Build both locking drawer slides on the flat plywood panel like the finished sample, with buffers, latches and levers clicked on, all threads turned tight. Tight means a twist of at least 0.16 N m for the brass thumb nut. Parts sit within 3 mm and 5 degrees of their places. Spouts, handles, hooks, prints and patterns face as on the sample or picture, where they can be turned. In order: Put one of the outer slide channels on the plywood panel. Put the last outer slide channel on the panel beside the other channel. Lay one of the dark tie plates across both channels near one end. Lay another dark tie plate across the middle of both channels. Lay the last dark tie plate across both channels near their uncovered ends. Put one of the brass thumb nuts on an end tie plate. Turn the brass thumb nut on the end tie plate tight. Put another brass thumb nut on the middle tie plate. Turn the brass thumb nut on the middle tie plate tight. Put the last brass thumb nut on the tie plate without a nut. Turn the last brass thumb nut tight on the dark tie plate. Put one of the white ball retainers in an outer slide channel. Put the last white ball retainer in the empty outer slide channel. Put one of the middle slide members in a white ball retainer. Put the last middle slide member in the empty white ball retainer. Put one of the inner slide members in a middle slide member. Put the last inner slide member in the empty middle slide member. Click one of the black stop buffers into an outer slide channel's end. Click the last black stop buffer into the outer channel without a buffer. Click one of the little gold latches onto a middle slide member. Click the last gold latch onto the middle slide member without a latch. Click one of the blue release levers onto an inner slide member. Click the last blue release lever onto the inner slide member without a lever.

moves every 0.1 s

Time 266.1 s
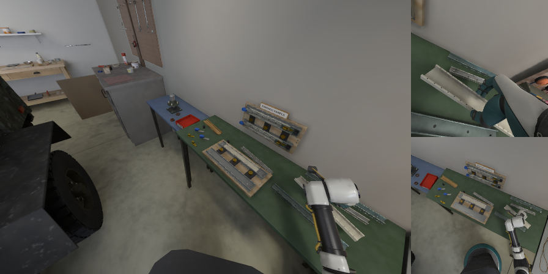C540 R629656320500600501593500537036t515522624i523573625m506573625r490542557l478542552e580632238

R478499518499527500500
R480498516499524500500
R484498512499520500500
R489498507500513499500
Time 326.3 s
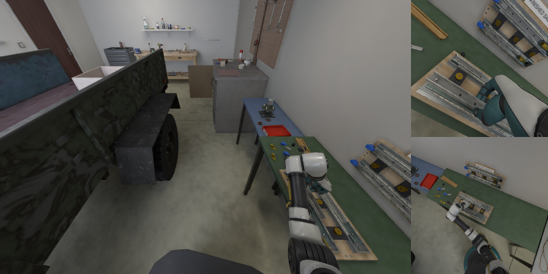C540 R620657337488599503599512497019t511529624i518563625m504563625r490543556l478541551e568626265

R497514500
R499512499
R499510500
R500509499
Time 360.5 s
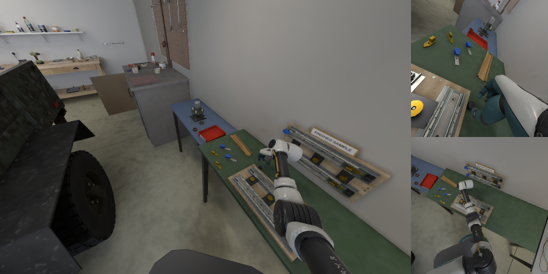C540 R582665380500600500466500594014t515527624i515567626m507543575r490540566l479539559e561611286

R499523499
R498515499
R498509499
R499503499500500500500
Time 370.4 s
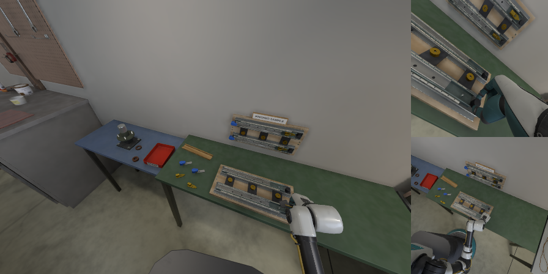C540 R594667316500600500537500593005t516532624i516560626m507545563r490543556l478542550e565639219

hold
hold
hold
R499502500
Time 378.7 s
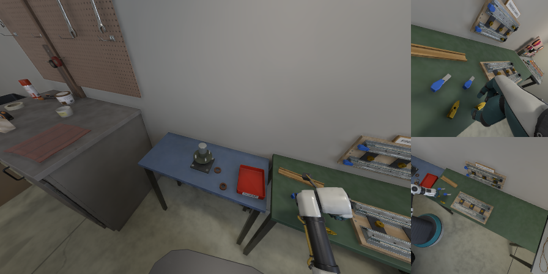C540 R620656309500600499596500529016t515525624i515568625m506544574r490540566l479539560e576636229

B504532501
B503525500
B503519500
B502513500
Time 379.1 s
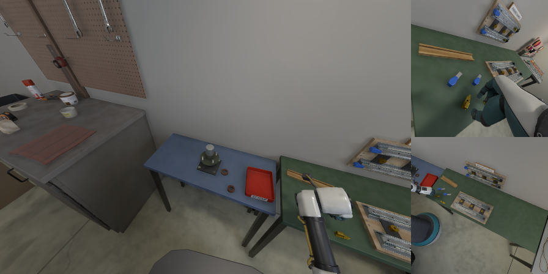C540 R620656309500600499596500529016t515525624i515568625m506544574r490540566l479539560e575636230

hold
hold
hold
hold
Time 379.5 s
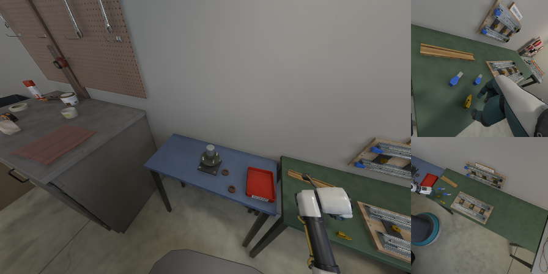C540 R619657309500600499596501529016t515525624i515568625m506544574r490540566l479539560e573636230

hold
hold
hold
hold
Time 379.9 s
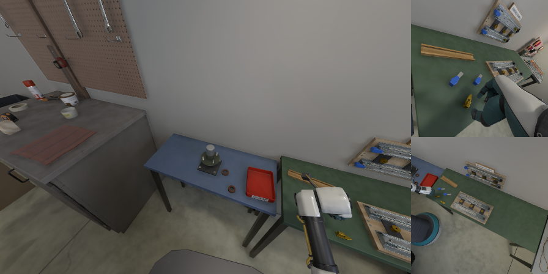C540 R619656310500600499596500529016t515525624i515568625m506544574r490540566l479539560e573637230

hold
R505506500500501500500
R508513500501502500500
R507524499
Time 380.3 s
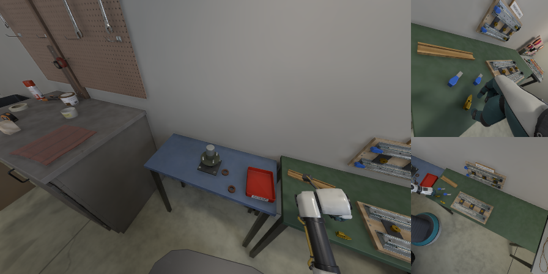C540 R621660310500600500596500527016t515525624i515568625m506544574r490540566l479539560e574636230

R503530499
R500530500
R498524500
R498516500
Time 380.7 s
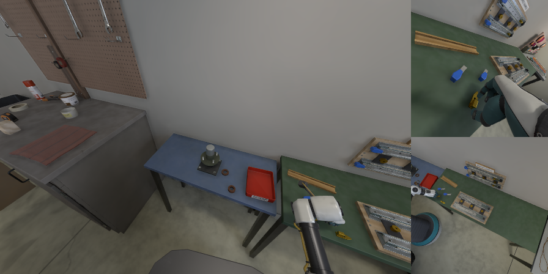C540 R621671309500600500596500527016t515525624i515568625m506544574r490540566l479539560e571637228

R499509500
hold
R499500500
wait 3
Rt500505500i500495500
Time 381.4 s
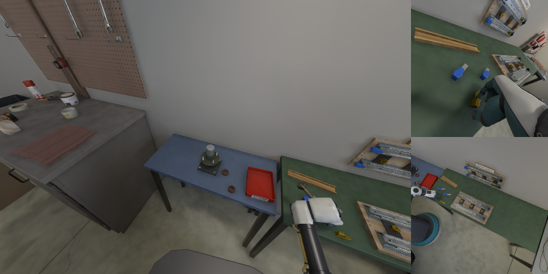C540 R621673309500600500596500527016t515525624i515568625m506544574r490540566l479539560e571638227

hold
Ri500495500
Rt500504500i500494500
hold
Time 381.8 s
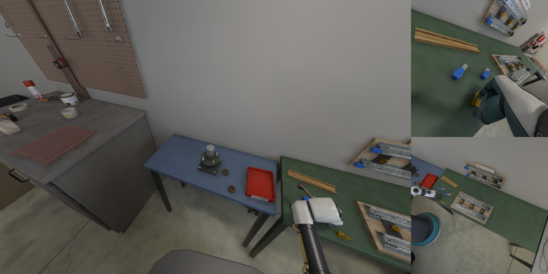C540 R621673309500600500596500527009t515530624i515563626m506544574r490540566l479539560e570638227

Rt500504499i501494498
Rt501516495i503484494m500500497r500500498l500500498
Rt503527489i505474488r500500497l501500497
Rt503530487i505472487m500500497
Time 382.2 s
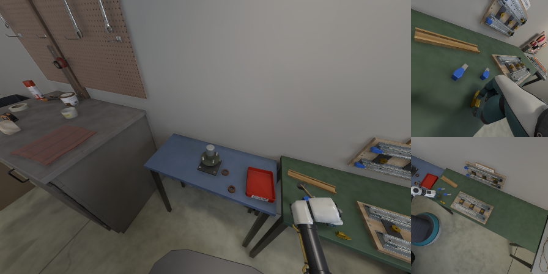C540 R621673309500600500596500527006t515531624i516561625m506544572r490540564l479539558e570638227

Rt503530487i505471486m500500497r500500497l501501497
R499494500t503529488m500500497r500500497
R499486500m500500497l500500498
R500474501t504529488m500500497r500500497l500500498
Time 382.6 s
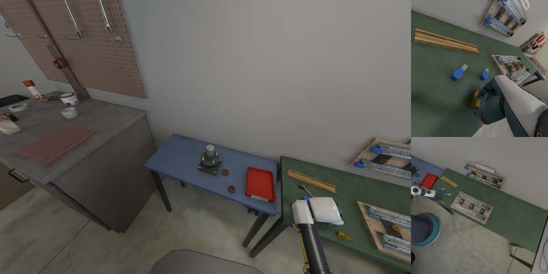C540 R621671309500600500596500527006t514532624i517561625m506544569r490540561l479540555e571637227

R501462501
R510460501500503500500m500500497r500501497l500501498
R524468501499508500500
R540480502499513500500m500500497l500501498
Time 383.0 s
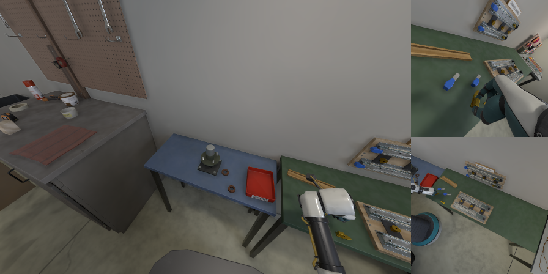C540 R626658310500600500597500523006t514532624i517561625m506544566r490541558l479540553e578634231

R552491503499516500500t505529487r499501498
R557497503500518499500
R559498503500519499500m500501499r500501499l500501499
R557497503500518499500
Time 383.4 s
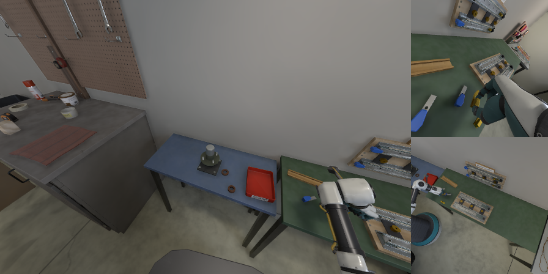C540 R647656311500600500600500500006t515532624i517561625m506544564r490542556l478541551e589627239

R552497503500516499500t505529488m500501499r500502499
R542498502500513499500
R528498501500509499500
R515498501500505499500
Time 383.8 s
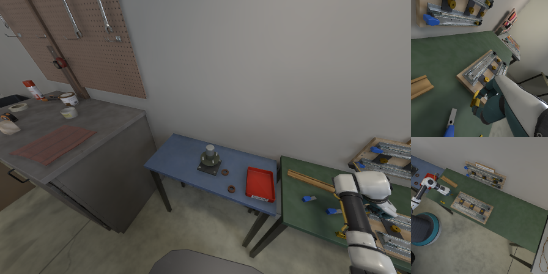C540 R664656312500600499598500482006t516532624i517561625m506545563r490543555l478542551e594619250

R505498500
hold
hold
hold
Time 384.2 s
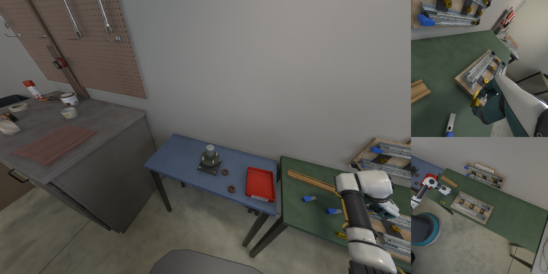C540 R666656312500600499598500480006t516532624i517561625m506545563r490543555l478542551e594618252

hold
hold
R498498499
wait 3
B500498499
B500493497
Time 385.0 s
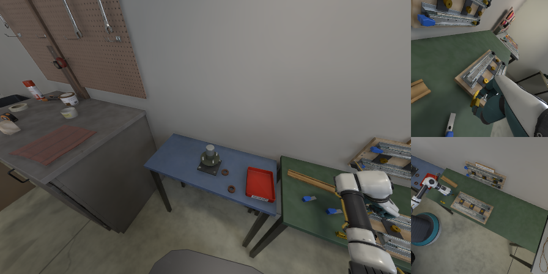C540 R666656312500600499598500480006t516532624i517561625m506545563r490543555l478542551e594619251

B501485494
B501477491
B501470488
B501464485
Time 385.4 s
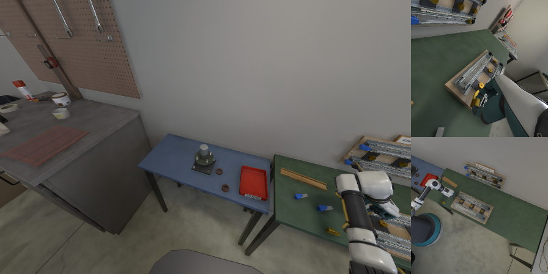C540 R667656312500600499598500480006t516532624i517561625m506545563r490543555l478542551e596618251

B501458483
B501454481
B501452481
B501451480
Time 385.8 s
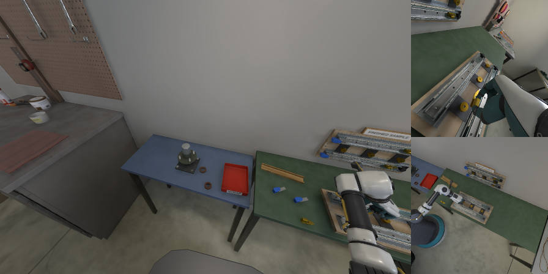C540 R666656312500600499598500480006t516532624i517561625m506545563r490543555l478542551e597618250

B501451480
B501451480
B501454481
B501457482
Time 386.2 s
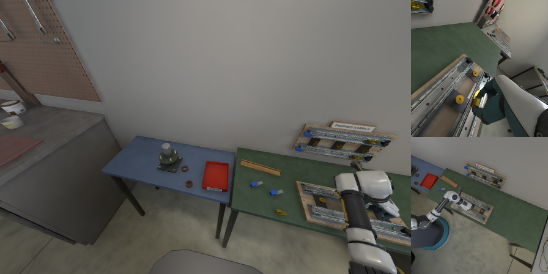C540 R666656312500600499598500480006t516532624i517561625m506545563r490543555l478542551e596619250

B500463485
B500469488
Rt506529488 B501476490
B501483492
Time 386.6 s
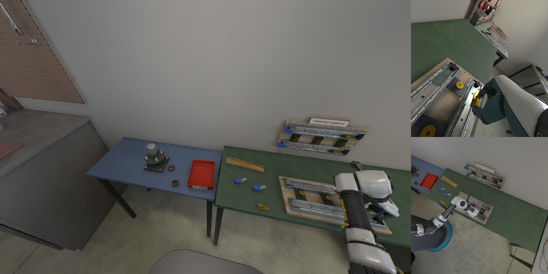C540 R665656312500600500598500480006t516532624i517561625m506545563r490543555l478542551e593619252

B500491496
hold
hold
Rt501529488
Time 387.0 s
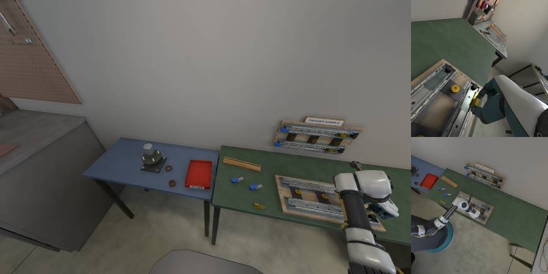C540 R665656312500600499598500480006t520532624i517561625m506545563r490543555l478542551e594619251

hold
hold
R506504499500497500500
R509508500501495500500
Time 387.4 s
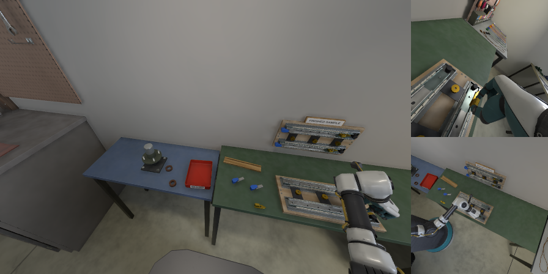C540 R667657312500600499598500481006t519532624i517561625m506545563r490543555l478542551e594618251

R508512500501495500500
R504513500
R500511499
R499506500t500529488
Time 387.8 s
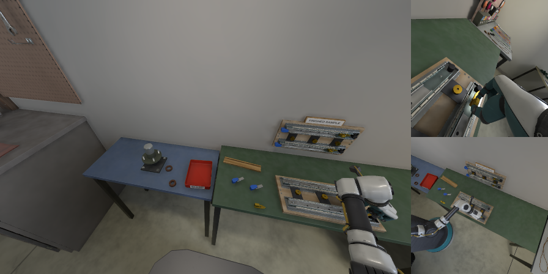C540 R669662312500600500599500486006t519532624i517561625m506545563r490543555l478542551e594618251

hold
hold
R498498499
hold
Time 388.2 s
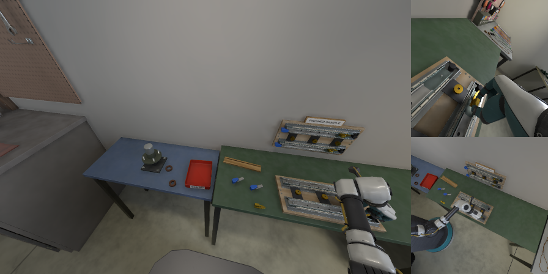C540 R669663313500600500599500486006t517532624i517561625m506545563r490543555l478542551e594618252

hold
hold
hold
R499499500500501500500
R499501500
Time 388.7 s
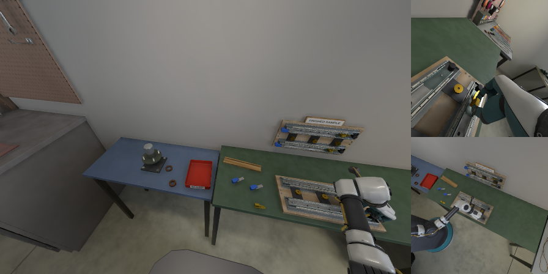C540 R669663313500600500599500485006t517532624i517561625m506545563r490543555l478542551e594619252

R499502500
R499503499
R499504499
R499503499
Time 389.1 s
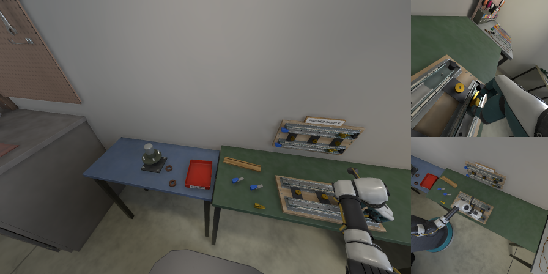C540 R669665313500600500599500485006t517532624i517561625m506545563r490543555l478542551e593619253

hold
R499499499
R498499499
hold
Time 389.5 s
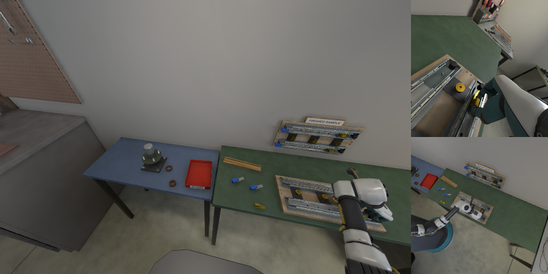C540 R669666313500600500599500485006t517532624i517561625m506545563r490543555l478542551e593619253

hold
hold
Rt500515495i502484494
Rt500501500i500499500
Rt500498500i500502500
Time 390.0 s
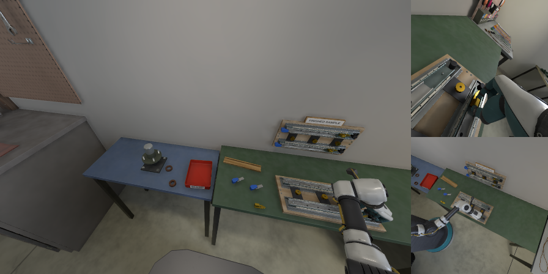C540 R669666313500600500599500485007t517531624i516562625m506545563r490543555l478542551e593619253

R499498499t500496500i500504500
Rt500492500i500509500m500500502r500499502l500499501
Rt499492500i499509500m500499506r500496504l501497503
Rt499495500i499509500r500499505l500499504
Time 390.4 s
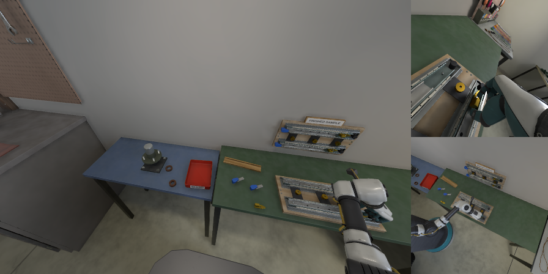C540 R669667313500600500599500485020t517523624i516571626m506544566r490541558l478540553e593619253

Rt499498500i499502500m500500506r500499503l500499503
R500497500500501503500t499500500m500500506r500500506l501500506
R503495500501503507500i500498500m500499505
R504496500502504508500m500500502r500499505
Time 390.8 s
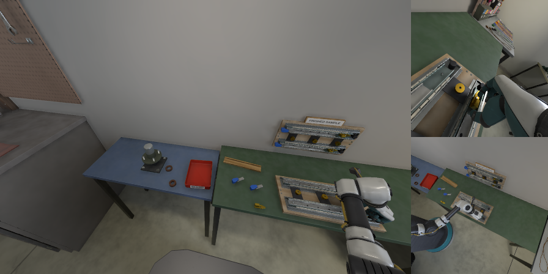C540 R670666313496600500599504483021t516522624i515572626m506544573r490540564l479539558e594617254

R502499499m500500502r500500502
R499505499
R498508499500500500500
R497511499
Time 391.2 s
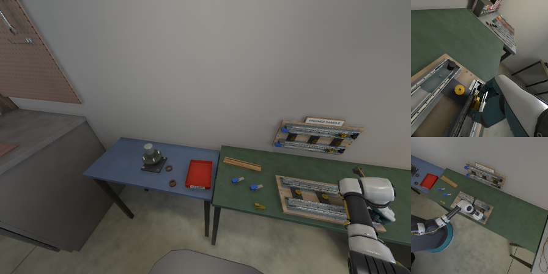C540 R671667313492600502598508481020t516522624i515570625m506544574r490540566l479540559e595615256

R497514499i499500500
R496518499
R496521500
R495523499t500506499i501498500m500500499r500500499l500500499
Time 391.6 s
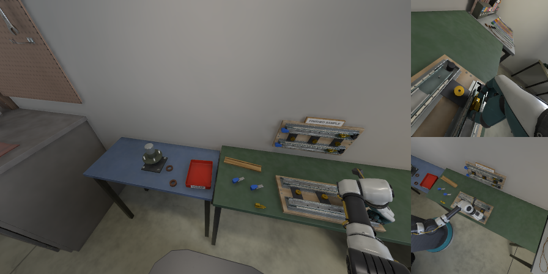C540 R673668314495600503598505481020t515521624i515567623m507544574r490540566l479540559e596615258

Rt500511498i501495500m500500497r500500497l500500497
R493518500t501517497i502491499
R501501502500500500500t501518496i502490499m500500497r500500497
Rm500500497r500500497l501500498
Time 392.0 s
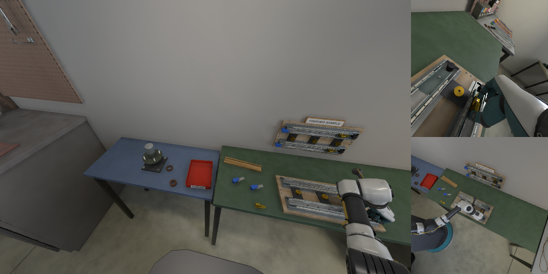C540 R673668314496600503598504481017t515522624i516564624m507544571r490540562l479540557e596615258

Rm500500497l501501498
Rm500500497r500500497l501501498
Rm500500497r500500497l500500498
Rt502513497i501496499m500500497l500500498
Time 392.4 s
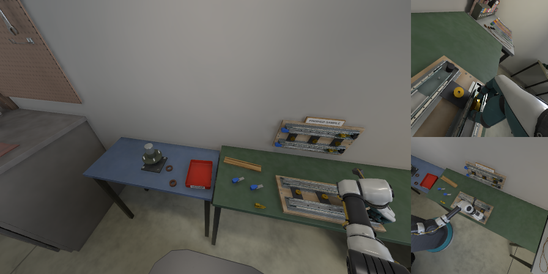C540 R673668313496600503598504481017t514522624i516564624m507544567r490540559l479540554e595615257

R495500502499499503500t501509499i500499500m500500497r500501497l500500498
R491498503499499505500t501507499i500501500m500500497
R489498503498499501500t501504500i500502501m500501499r499502500l500501499
R489498502498499495500t501501500m500500501l500500501
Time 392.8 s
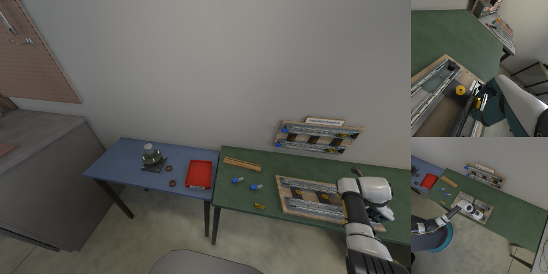C540 R670667314495600501598505481016t515527624i515571625m507544564r490541557l479541552e594616257

R490499501499499494500t500499500i500499500m500500503r500500503l500500502
Rt500496500i500501500m500500507r500499506l500499505
Rr500499505l500499504
Ri500501500m499500506
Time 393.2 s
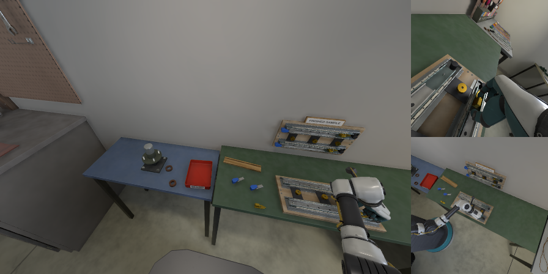C540 R669667314499600500598501482019t515524624i515571625m507544570r490541562l478540556e593618255

Rm499500502r500500502l500500502
Rm500500502r500500502
R500497497499501500500m500500502r500500502
R500497496r500500502l501500501
R500497497
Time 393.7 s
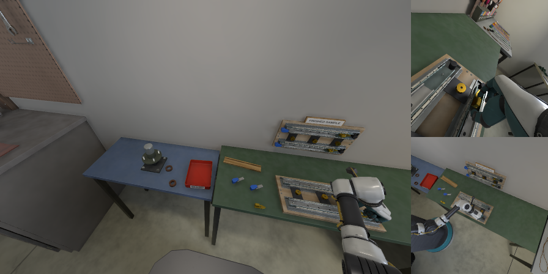C540 R669667313499600499598501481020t515523624i515571625m506544574r490541565l478540558e593618255

Ri500499500
Rl500499501
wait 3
R499498499
R500497498
hold
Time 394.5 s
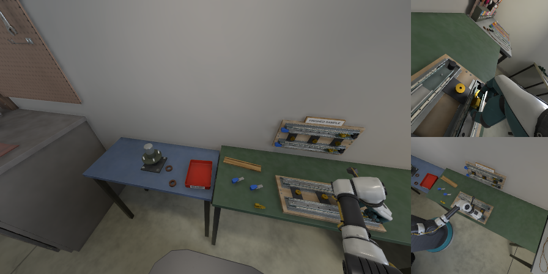C540 R670667313499600499598501481020t515523624i515571625m506544574r490541566l478539560e593618255

hold
hold
Rt500504500i500496500
hold
Ri500496500
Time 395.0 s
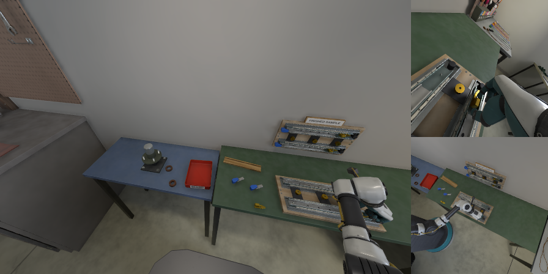C540 R670667313499600499598501481015t515526624i515568625m506544574r490541566l478539560e593618255

Rt500503500i500496500
Rt500503500i500496500
Ri500495500
Rt500503501i499500500
Rt500503501i500501500
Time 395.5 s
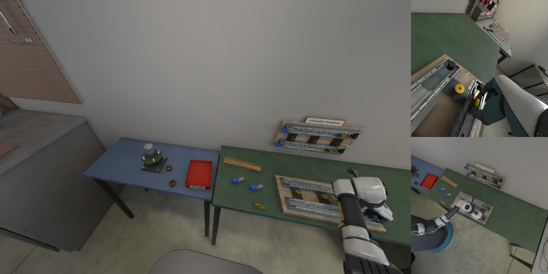C540 R670667313499600499598501481011t515529624i515565626m506544574r490541566l478539560e593618255

Rt500504500
Rt500506500
Rt500505498i500494498m500500499
Rt501512496i502486496m500500497r500500497l501501498
Rt502518493i503479493l501500497
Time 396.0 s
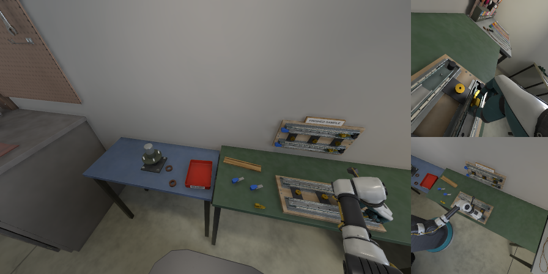C540 R670666313499600499598501481007t515532624i515564625m506544573r490541566l479539559e593618255

Rt502519493i503481494m500500497r500500497
Rt502520493i503481494m500500497r500500497l501500497
R498498500t502521492m500500497r500500497
Rm500500497l501501498
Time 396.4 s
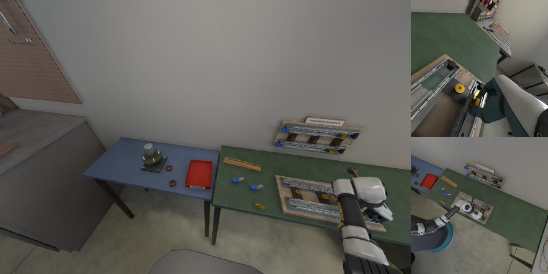C540 R670667313499600499598501481006t515533624i516562625m506544570r490540562l479539556e593618255

R498499500m500500497r500500497l500500498
R499498499
R499496499t502520493i502481493m500500497r500501497l500500498
R499494499
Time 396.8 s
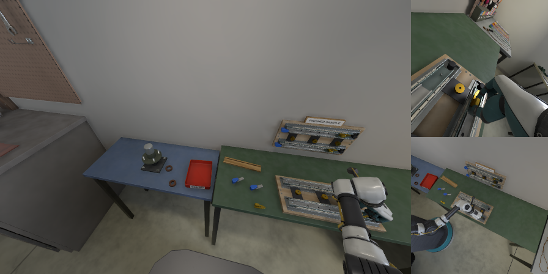C540 R670666313499600499598501481005t516533624i516563625m506544566r490541559l479539553e593618255

R499492500m500500497r500501498l500501498
R499491500
hold
Rm500501499r499501499l500501499
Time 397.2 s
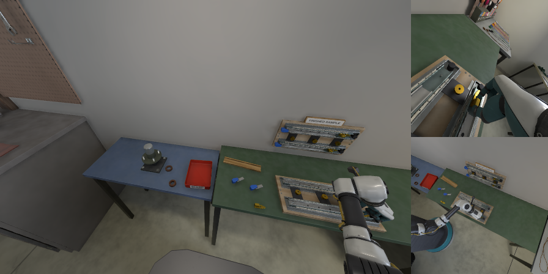C540 R669665313499600499598501481006t515533624i515562625m506544563r490542557l479541551e593618255

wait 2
R498499499
R497501498
R497503498
R497502499
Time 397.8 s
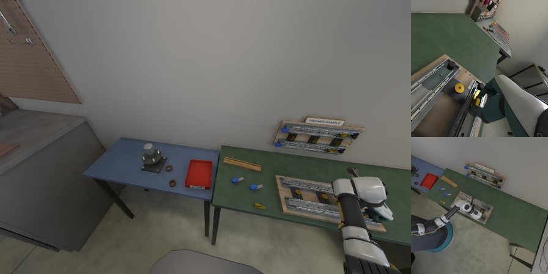C540 R669666313499600499598500481006t515533624i515563625m506545563r490542556l478541551e593618254

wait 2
R498499499t502515495i503485495r500501500
Rt501505499i501495499
Rt500499500i500501500r500499500
Rt500497500i500503500r500499500
